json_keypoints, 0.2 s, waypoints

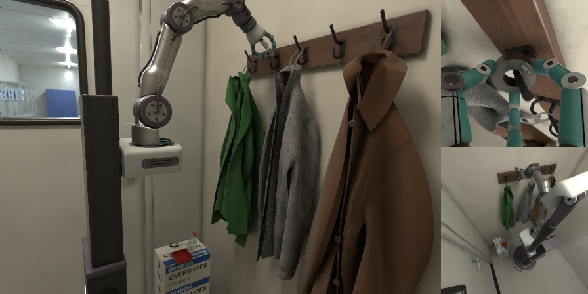R 532 -12 1571, 80 -2 -60, 28 -87 40, 42, tips 0 -28 122, 24 14 122, -23 13 122. Camera -166 -777 1349, 52 84 -16, 85 -53 3
{"arm": {"points": [436.4, -9.0, 1643.1, 523.5, 15.5, 1558.4, 540.6, -38.6, 1583.0], "thumb": [0.0, -28.4, 122.2], "index": [24.4, 14.1, 122.1], "middle": [-22.7, 13.1, 121.9]}}

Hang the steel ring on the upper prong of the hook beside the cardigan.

{"arm": {"points": [437.7, -9.8, 1638.8, 527.0, 9.4, 1557.3, 540.5, -32.7, 1576.4], "thumb": [0.0, -3.3, 111.1], "index": [-13.5, -1.9, 97.2], "middle": [14.3, -1.9, 95.9]}}
